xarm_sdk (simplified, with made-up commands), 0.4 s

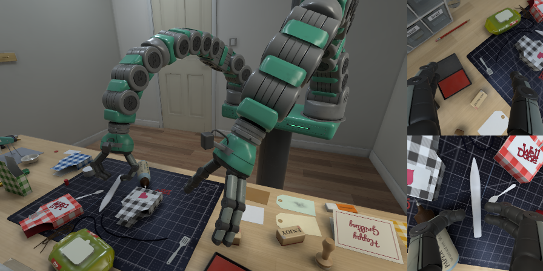R 866 -188 796, 30 5 -95, 61 -77 16, 31, tips 0 -24 130, 12 23 131, -12 23 131. L 874 166 891, 53 -22 -82, -45 -89 -5, 126, tips 0 75 146, 12 -74 147, -12 -74 147. Camera 1112 358 1171, -72 -57 -40, -62 79 -1
right.set_servo_cartesian([866.4, -187.9, 796.0, 170.6, -15.2, 41.0])
right.set_gripper_position(206)
right.move_thumb(0.0, -24.5, 129.9)
right.move_index(11.5, 23.2, 130.8)
right.move_middle(-11.5, 23.2, 130.8)
left.set_servo_cartesian([874.1, 166.4, 891.0, -176.3, -35.0, -28.7])
left.set_gripper_position(850)
left.move_thumb(0.0, 74.8, 145.8)
left.move_index(11.5, -74.1, 146.5)
left.move_middle(-11.5, -74.1, 146.5)

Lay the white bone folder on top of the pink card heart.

right.set_servo_cartesian([873.4, -190.4, 776.5, 177.7, -6.4, 39.1])
right.set_gripper_position(205)
right.move_thumb(0.0, -24.4, 130.0)
right.move_index(11.5, 23.7, 130.8)
right.move_middle(-11.5, 23.7, 130.8)
left.set_servo_cartesian([874.1, 165.7, 890.8, -176.3, -35.0, -28.8])
